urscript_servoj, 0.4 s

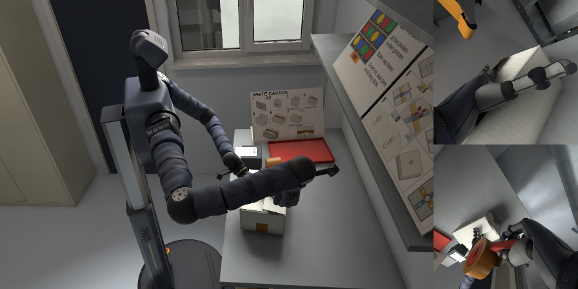R joints 17 88 -7 90 117 -101 100, 405 -441 385, 2 91 -42, -8 -42 -91, 16, tips 16 31 124, 25 61 125, 6 62 124, -12 49 114, -16 26 75. L joints 44 12 -94 90 -5 -31 57, 414 -180 65, 22 -33 -92, -47 79 -40, 96, tips 123 -4 33, 26 -136 105, 5 -166 82, -18 -153 86, -29 -104 102. Torso joints 873. Base. Camera 86 -1143 1095, 14 81 -57, 97 -22 -8
servoj([0.2975, 1.5363, -0.1153, 1.5665, 2.0422, -1.7677, 1.7366]) # right
rq_move(213) # right
set_thumb([0.016, 0.031, 0.124]) # right
set_index([0.025, 0.061, 0.125]) # right
set_middle([0.006, 0.062, 0.124]) # right
set_ring([-0.012, 0.049, 0.114]) # right
set_little([-0.016, 0.026, 0.075]) # right
servoj([0.7615, 0.2057, -1.6360, 1.5734, -0.0917, -0.5390, 0.9943]) # left
rq_move(0) # left
set_thumb([0.123, -0.004, 0.033]) # left
set_index([0.026, -0.136, 0.105]) # left
set_middle([0.005, -0.166, 0.082]) # left
set_ring([-0.018, -0.153, 0.086]) # left
set_little([-0.029, -0.104, 0.102]) # left
set_torso([0.873])
set_base([0.000, 0.000, 0.0000])

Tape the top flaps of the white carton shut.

servoj([0.3377, 1.5332, -0.1295, 1.5305, 2.0445, -1.7990, 1.7258]) # right
rq_move(253) # right
set_thumb([0.021, 0.073, 0.101]) # right
set_index([0.020, 0.038, 0.114]) # right
set_middle([0.005, 0.048, 0.119]) # right
set_ring([-0.012, 0.048, 0.113]) # right
set_little([-0.013, 0.026, 0.073]) # right
servoj([0.7918, 0.1911, -1.6642, 1.5426, -0.0177, -0.5378, 0.9890]) # left
set_index([0.027, -0.142, 0.098]) # left
set_middle([0.007, -0.161, 0.092]) # left
set_ring([-0.018, -0.148, 0.094]) # left
set_little([-0.031, -0.107, 0.100]) # left
set_torso([0.871])
set_base([0.000, 0.000, -0.0002])
